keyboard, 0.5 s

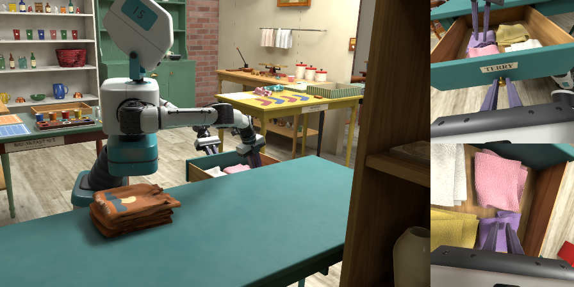R 206 647 1703, 28 94 19, 78 -34 52, 20. L 32 675 1844, 42 64 -64, -83 -1 -55, 21. Base. Camera 1350, 1 29 96, 100 -2 0

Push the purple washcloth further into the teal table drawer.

R> d5 f4 w3 L> x21
